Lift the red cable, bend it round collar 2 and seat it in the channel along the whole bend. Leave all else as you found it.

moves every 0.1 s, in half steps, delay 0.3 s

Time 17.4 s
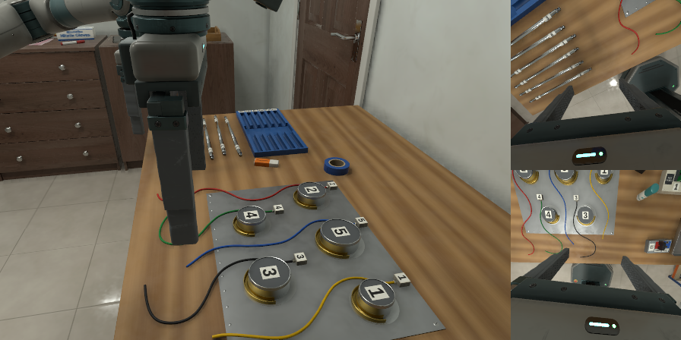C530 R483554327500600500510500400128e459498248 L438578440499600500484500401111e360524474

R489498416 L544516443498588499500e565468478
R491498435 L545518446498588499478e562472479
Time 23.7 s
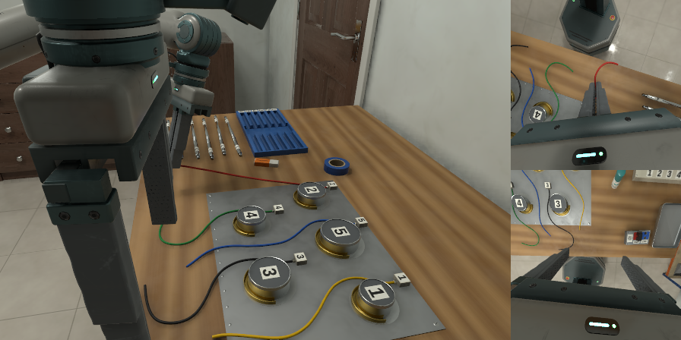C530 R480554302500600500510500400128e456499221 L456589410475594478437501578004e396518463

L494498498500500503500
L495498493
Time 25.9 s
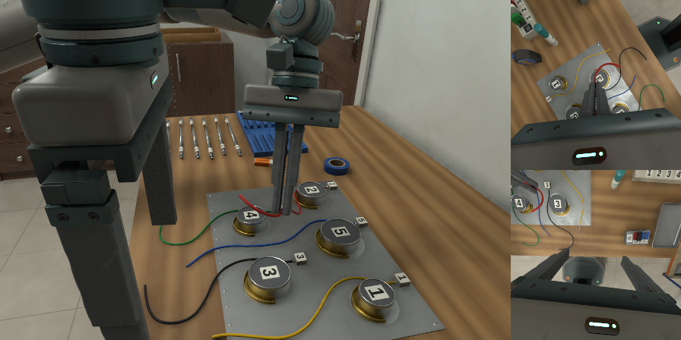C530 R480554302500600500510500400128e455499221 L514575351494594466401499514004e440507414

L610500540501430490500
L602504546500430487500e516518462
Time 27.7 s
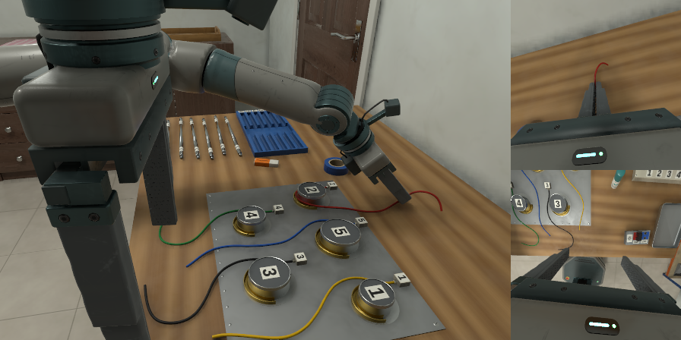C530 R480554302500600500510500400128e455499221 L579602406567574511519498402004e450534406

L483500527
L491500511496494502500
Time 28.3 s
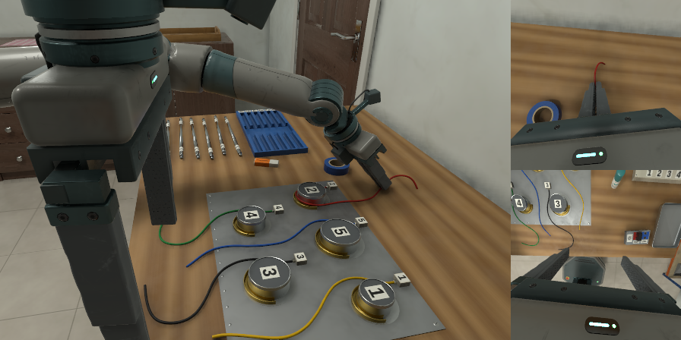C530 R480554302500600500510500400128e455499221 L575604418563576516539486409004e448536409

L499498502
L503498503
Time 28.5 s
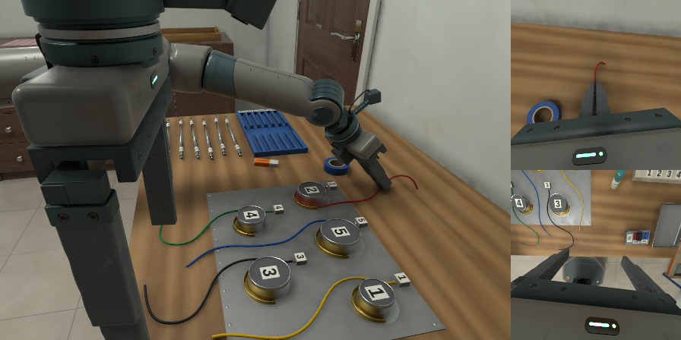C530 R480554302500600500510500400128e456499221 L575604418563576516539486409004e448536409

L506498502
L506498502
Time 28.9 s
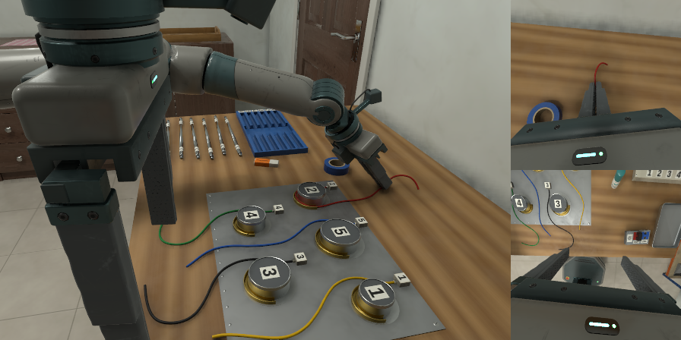C530 R480554302500600500510500400128e456499221 L576604419562577515539486409004e449537408

hold
hold
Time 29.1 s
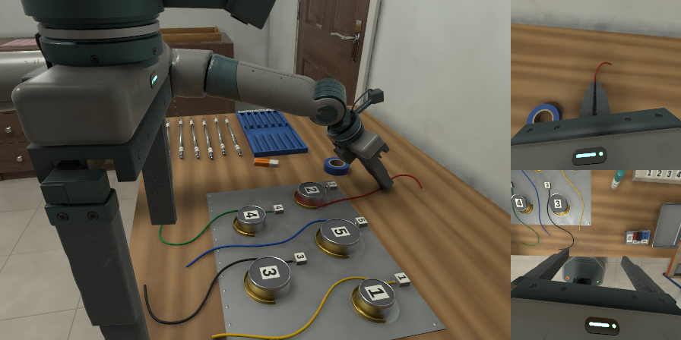C530 R480554302500600500510500400128e456499221 L577604419562577516539486409004e450539406

hold
hold
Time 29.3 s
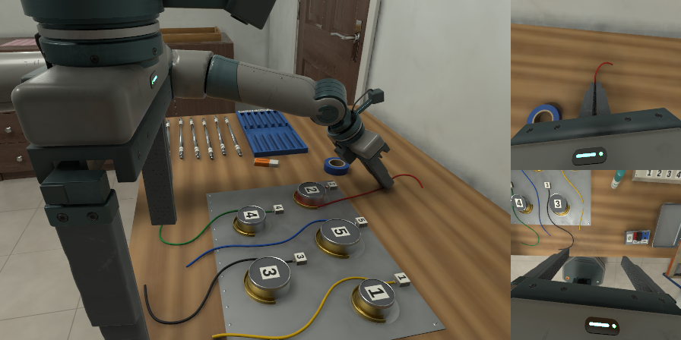C530 R480554302500600500510500400128e456499221 L577604419563576516539487409004e449538407

hold
L488496495
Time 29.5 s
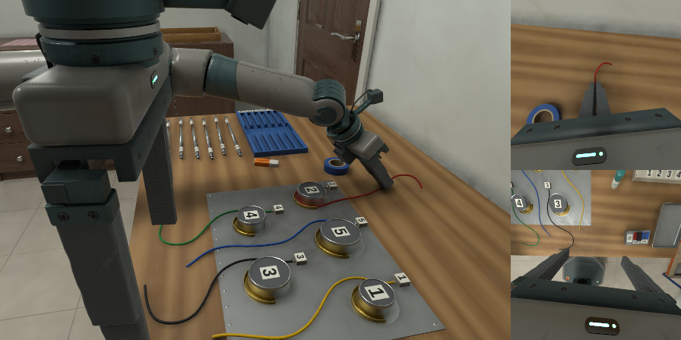C530 R480554302500600500510500400128e456499221 L576604419563576516539487409004e449538407

L481496492
L475496490
L476498488
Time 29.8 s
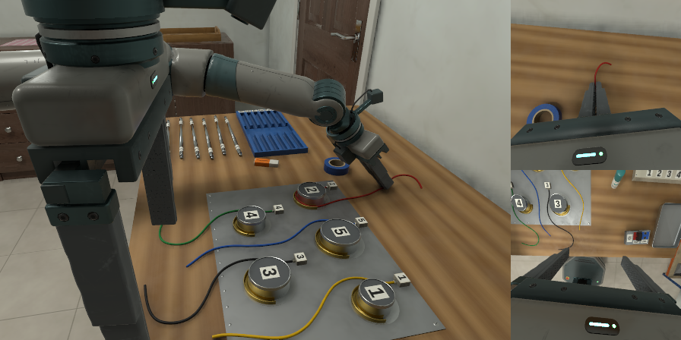C530 R480554302500600500510500400128e456499221 L576604419563576516539487409004e449538407

L491496495
L506498502
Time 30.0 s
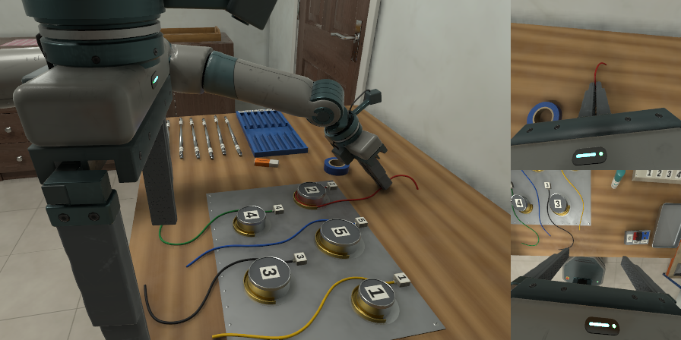C530 R480554302500600500510500400128e456499221 L575604418563576516539487409004e448536409

L516498508
L516498508
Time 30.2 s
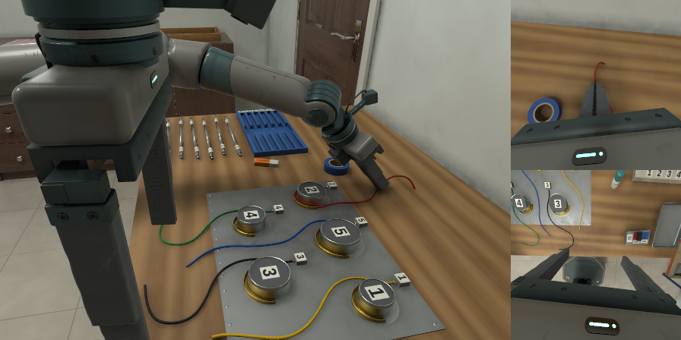C530 R480554302500600500510500400128e456499221 L573604417563576516539487409004e447534412

L503498503
L485496493
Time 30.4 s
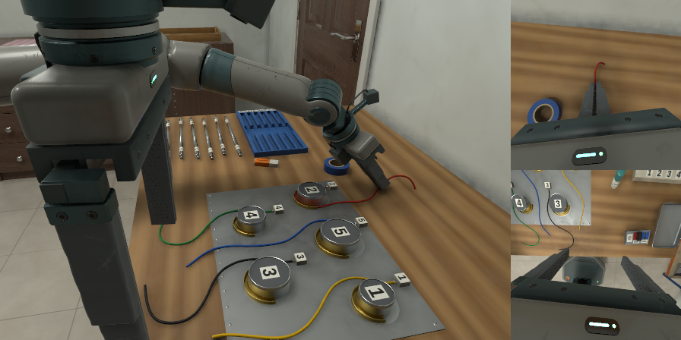C530 R480554302500600500510500400128e455499221 L574604418562577515539487409004e448535411

L475496490
L475498490
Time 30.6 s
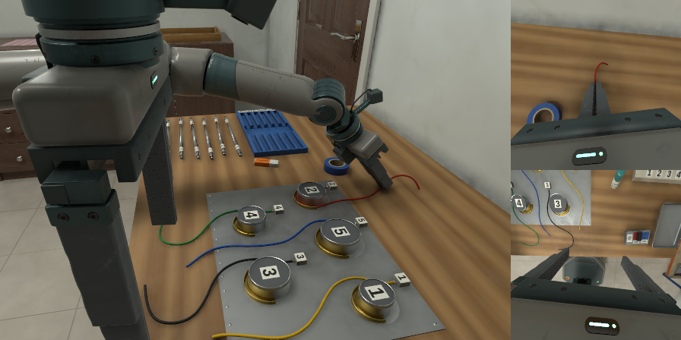C530 R480554302500600500510500400128e456499221 L576604418562577515539486409004e449537408

L488496495
L506498502
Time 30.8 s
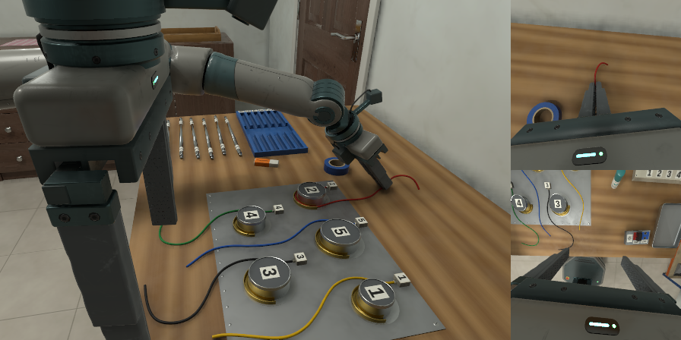C530 R480554302500600500510500400128e456499221 L575604418563576516539487409004e448535411

L515498507
L516498508
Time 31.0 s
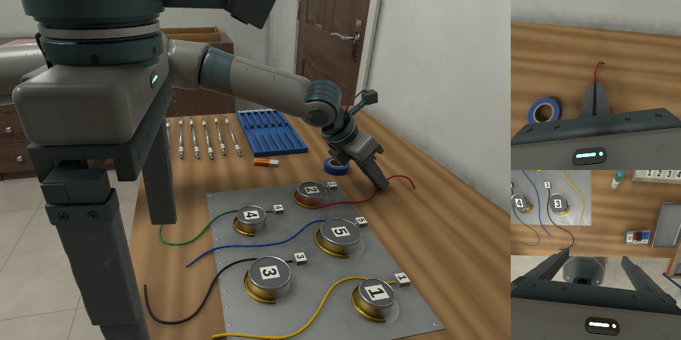C530 R480554302500600500510500400128e456499221 L573604417563576516539487409004e447534412

L511498506
hold
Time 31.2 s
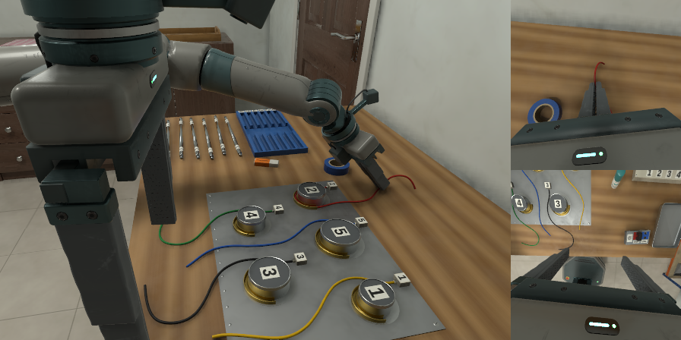C530 R480554302500600500510500400128e456499221 L575604418562577515539486409004e448536410

hold
hold
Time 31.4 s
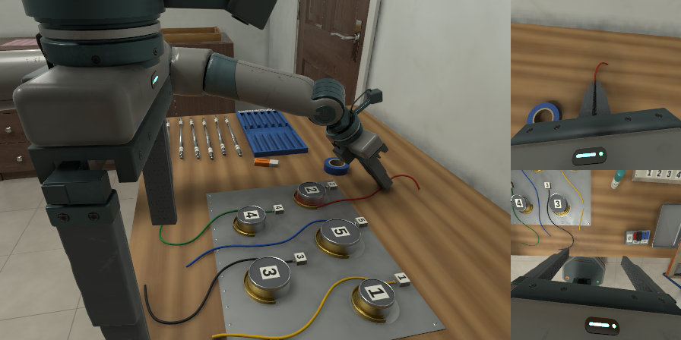C530 R481554302500600500510500400128e456499221 L576604419562577515539486409004e449537408

hold
L497498500
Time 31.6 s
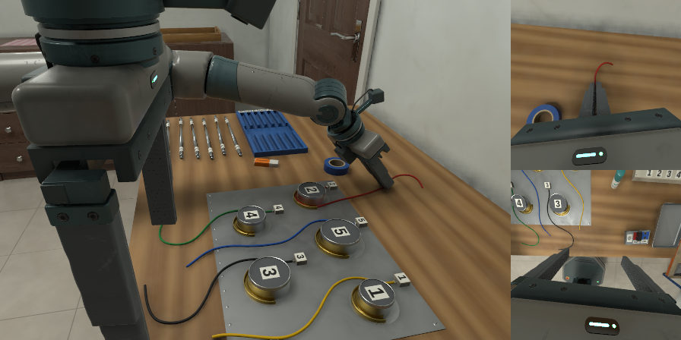C530 R480554302500600500510500400128e456499221 L577604419562577516539487409004e450539406

L499498502
L494498498
hold
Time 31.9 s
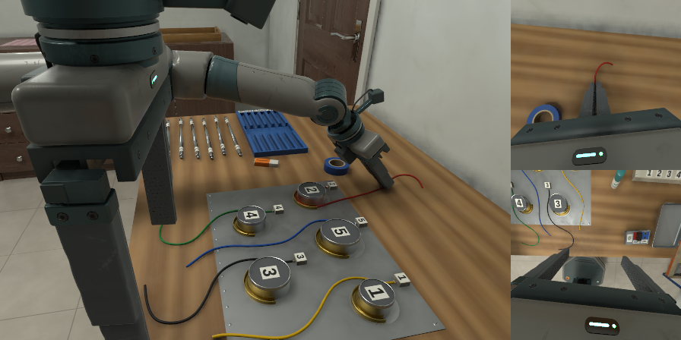C530 R480554302500600500510500400128e456499221 L577604419562577516539487409004e450539406

hold
hold
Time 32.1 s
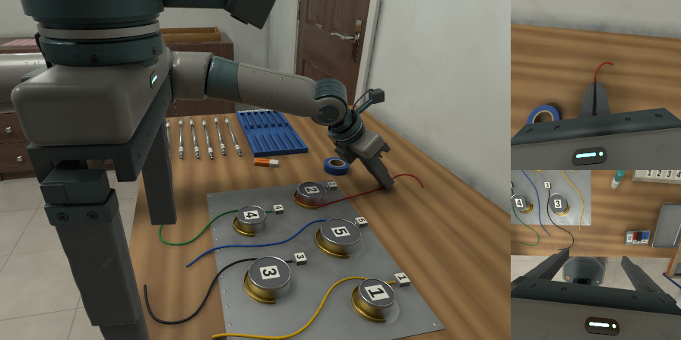C530 R480554302500600500510500400128e456499221 L577604419562577516539487409004e450539406

hold
hold
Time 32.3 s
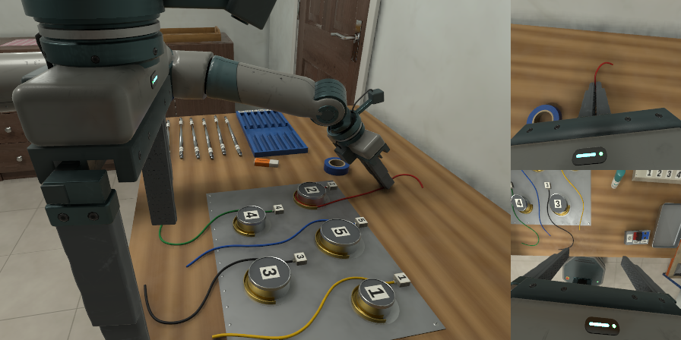C530 R480554302500600500510500400128e456499221 L577604419563576516539487409004e450539407

hold
L488496495
L481496492
L475496490
L476496488
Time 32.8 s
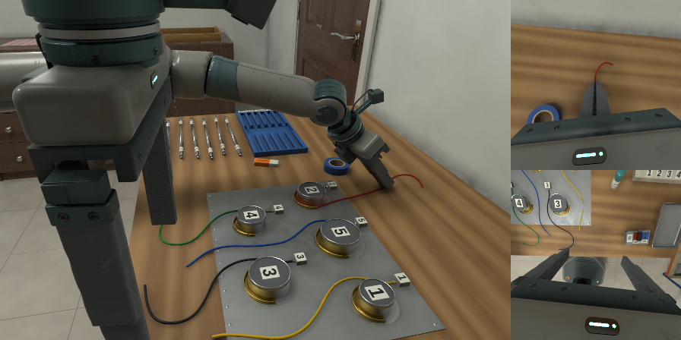C530 R480554302500600500510500400128e456499221 L577604419563576516539487409004e449538407

L491496495
L506498502
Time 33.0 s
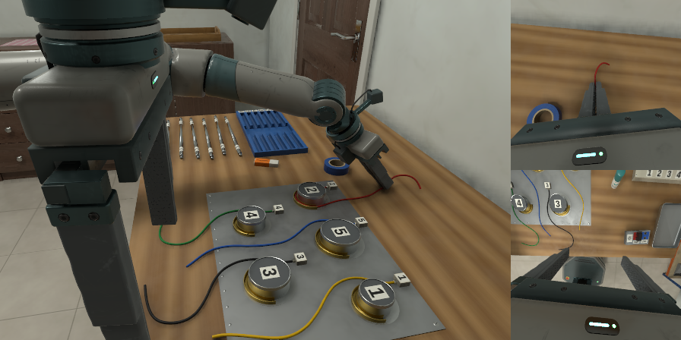C530 R481554302500600500510500400128e456499221 L576604418563576516539487409004e449537409

L516498508
L516498508
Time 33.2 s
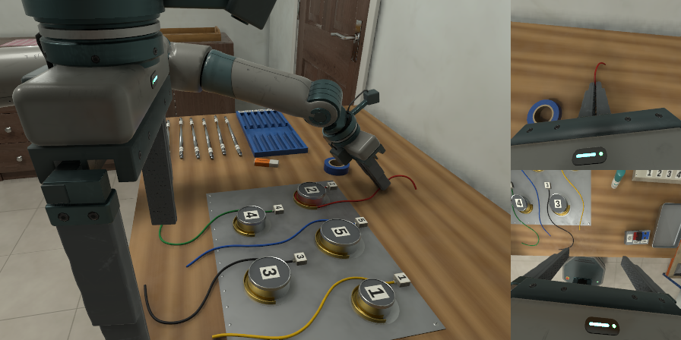C530 R480554302500600500510500400128e456499221 L574604417563576516539487409004e447535412

L511498506
hold
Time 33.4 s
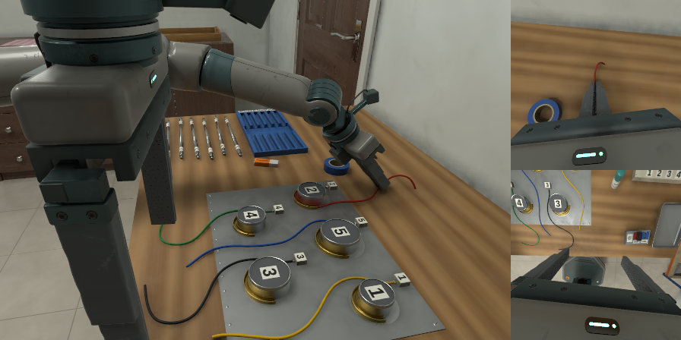C530 R480554302500600500510500400128e455499221 L575604418562577515539487409004e449537409

hold
hold
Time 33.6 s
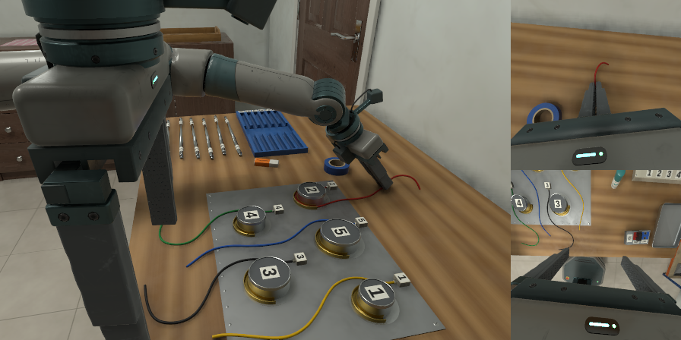C530 R480554302500600500510500400128e456499221 L576604419562577515539486409004e449538407

hold
L496498499500500500500
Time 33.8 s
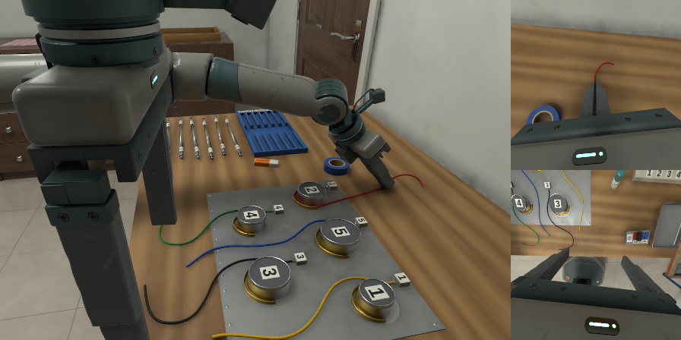C530 R480554302500600500510500400128e456499221 L577604419562577515539486409004e450540405

hold
hold
hold
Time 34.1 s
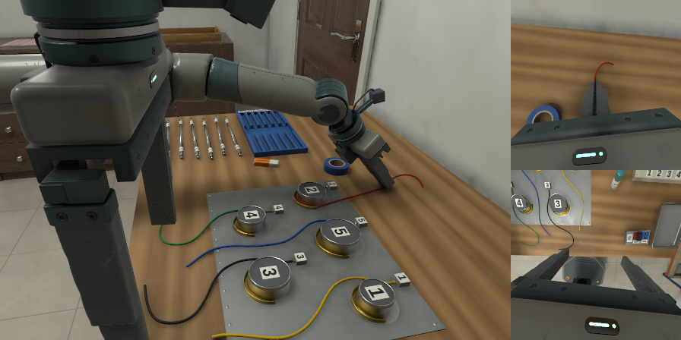C530 R480554302500600500510500400128e456499221 L577604419562577515539486409004e450540405

L496498499501500498517
hold
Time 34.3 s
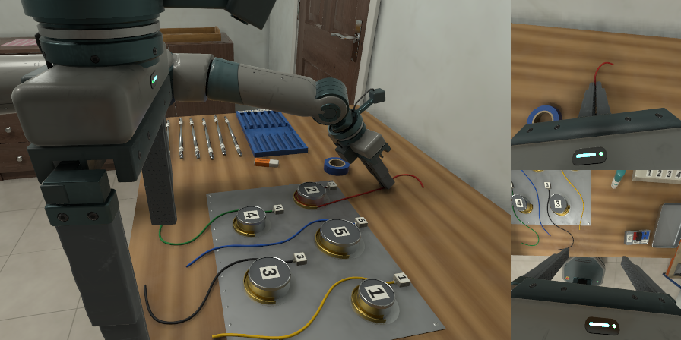C530 R480554302500600500510500400128e456499221 L577604419562577515539486409004e450540405

hold
hold
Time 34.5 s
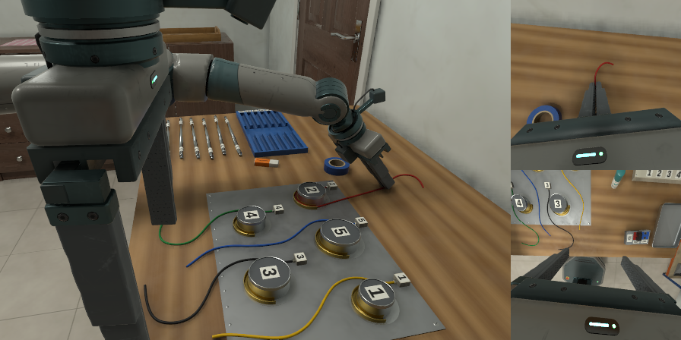C530 R480554302500600500510500400128e456499221 L577603418562577515539486409018e450540405

L492496501
L489484501
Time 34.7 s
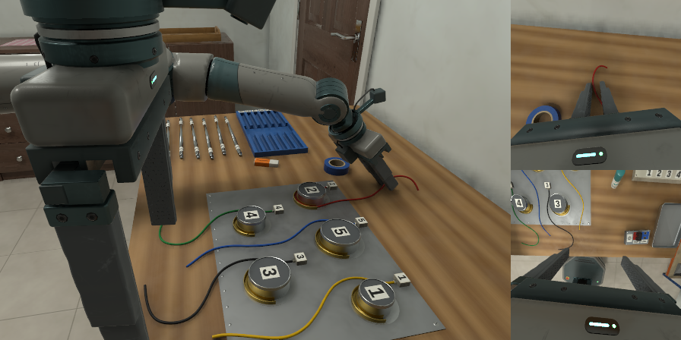C530 R480554302500600500510500400128e456499221 L577603418562577515539487409020e450540405

L483464499
L475438495
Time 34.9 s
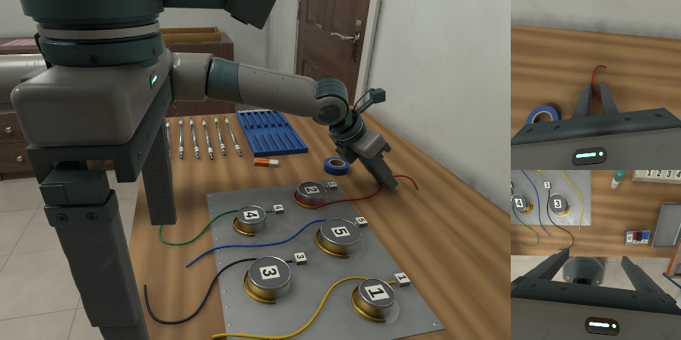C530 R480554302500600500510500400128e456499221 L577603418562577515539486409020e450540405

L470422493501500498537
L466416490
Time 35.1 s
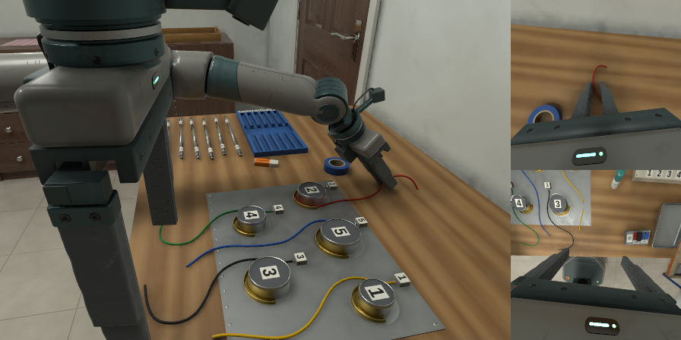C530 R481554302499600500510500400128e456499221 L577603419562577516539487409021e450539406

L469420490e480440525
L475436492499500502500
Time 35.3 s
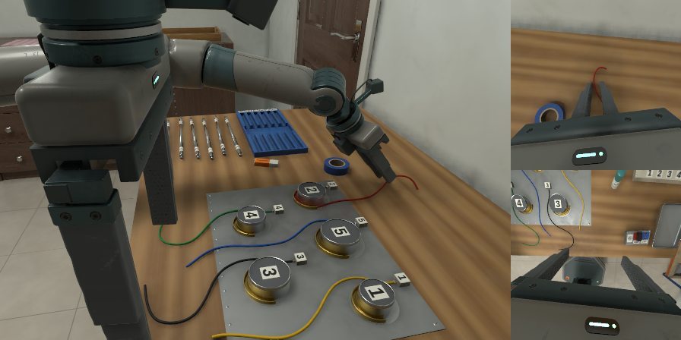C530 R480554302500600500510500400128e456499221 L575597419562577516539487409023e448534410

L482456493
L490478497
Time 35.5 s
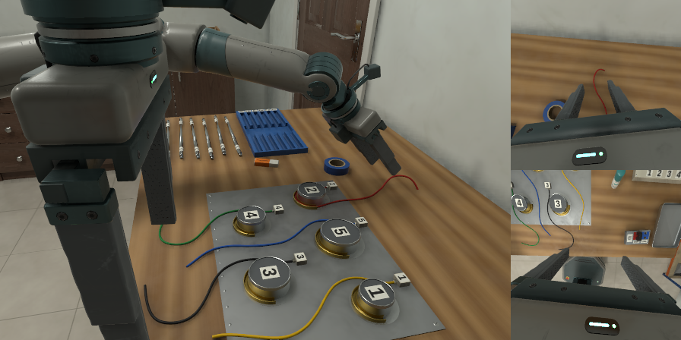C530 R480554302500600500510500400128e456499221 L572590418563576516539487409058e445528415

L494490498
hold
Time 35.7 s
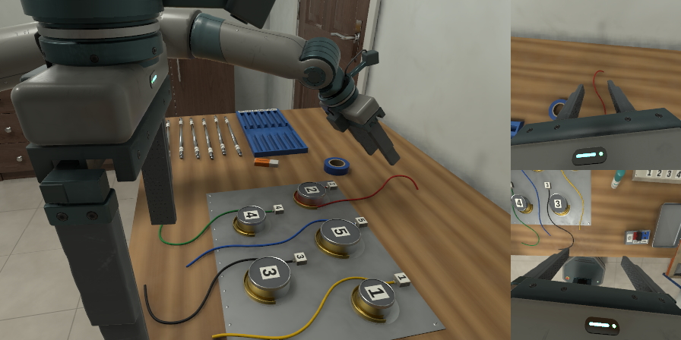C530 R480554302500600500510500400128e456499221 L570583417563576516539487409058e443521417

hold
hold
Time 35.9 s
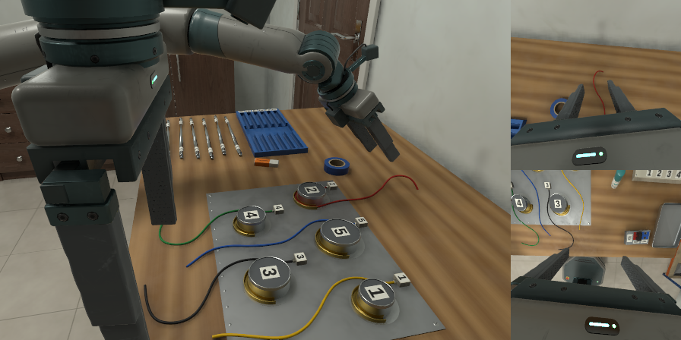C530 R480554302500600500510500400128e456499221 L570583417562577516539487409058e443521418

hold
hold
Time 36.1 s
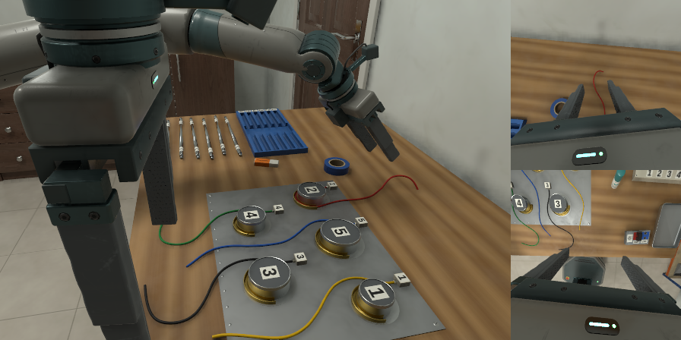C530 R480554302500600500510500400128e456499221 L570583417562577516539487409058e443521418

hold
hold
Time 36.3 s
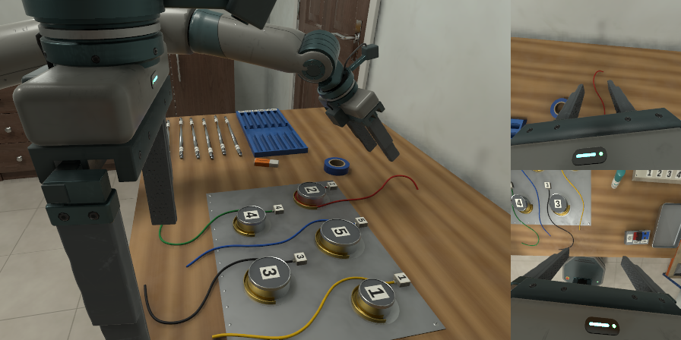C530 R480554302500600500510500400128e456499221 L570583417562577516539487409058e443521418

hold
hold
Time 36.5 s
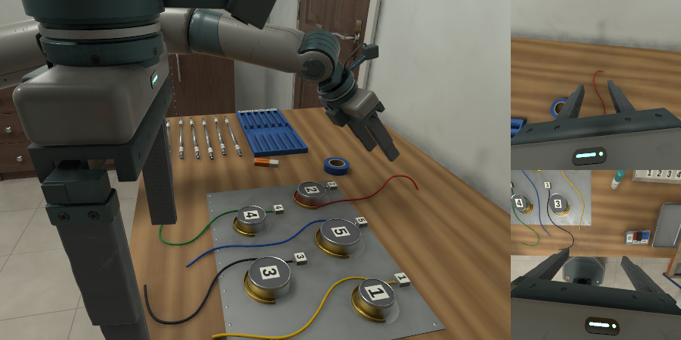C530 R480554302500600500510500400128e456499221 L570583417562577516539487409058e443521418

hold
hold
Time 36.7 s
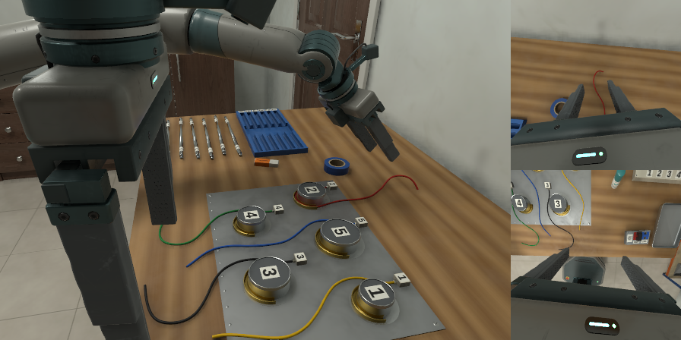C530 R480554302500600500510500400128e456499221 L570583417562577516539487409058e443521418

done
